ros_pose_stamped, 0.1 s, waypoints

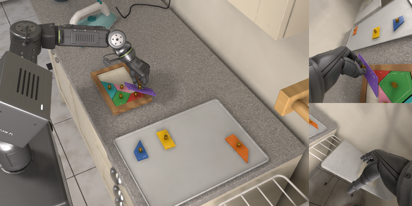R 460 -333 1185, 0 0 -100, 100 0 0, 81, tips 13 -10 103, 18 89 104, 3 90 105, -11 90 102, -24 88 86. L 465 417 996, 1 0 -100, -66 75 0, 2, tips 13 -29 104, 13 -50 105, 5 -37 55, -8 -34 50, -18 -34 45. Base. Camera 159 -494 1937, 25 63 -73, 93 -37 0
right_pose: {position: {x: 0.4601, y: -0.3328, z: 1.1848}, orientation: {x: -0.707, y: -0.707, z: 0.000, w: 0.001}}
right_gripper: {position: 0.0806}
right_thumb: {thumb_x: 0.0126, thumb_y: -0.0104, thumb_z: 0.1033}
right_index: {index_x: 0.0177, index_y: 0.0890, index_z: 0.1043}
right_middle: {middle_x: 0.0033, middle_y: 0.0896, middle_z: 0.1053}
right_ring: {ring_x: -0.0105, ring_y: 0.0899, ring_z: 0.1022}
right_little: {little_x: -0.0237, little_y: 0.0878, little_z: 0.0858}
left_pose: {position: {x: 0.4649, y: 0.4170, z: 0.9960}, orientation: {x: -0.352, y: 0.936, z: -0.001, w: 0.004}}
left_gripper: {position: 0.0018}
left_thumb: {thumb_x: 0.0127, thumb_y: -0.0290, thumb_z: 0.1043}
left_index: {index_x: 0.0133, index_y: -0.0499, index_z: 0.1052}
left_middle: {middle_x: 0.0054, middle_y: -0.0369, middle_z: 0.0553}
left_ring: {ring_x: -0.0079, ring_y: -0.0343, ring_z: 0.0501}
left_little: {little_x: -0.0180, little_y: -0.0341, little_z: 0.0453}
base: {forward: 0.0000, left: 0.0000, turn_left: 0.000}

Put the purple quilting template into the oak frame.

right_pose: {position: {x: 0.4602, y: -0.3333, z: 1.1846}, orientation: {x: -0.707, y: -0.707, z: 0.000, w: 0.001}}
left_pose: {position: {x: 0.4194, y: 0.4936, z: 0.9939}, orientation: {x: -0.345, y: 0.939, z: 0.000, w: 0.000}}
left_gripper: {position: 0.0001}
left_thumb: {thumb_x: 0.0133, thumb_y: -0.0335, thumb_z: 0.1030}
left_index: {index_x: 0.0139, index_y: -0.0448, index_z: 0.1039}
left_middle: {middle_x: 0.0053, middle_y: -0.0369, middle_z: 0.0552}
left_ring: {ring_x: -0.0080, ring_y: -0.0335, ring_z: 0.0506}
left_little: {little_x: -0.0179, little_y: -0.0341, little_z: 0.0452}
base: {forward: 0.0001, left: -0.0006, turn_left: -0.001}
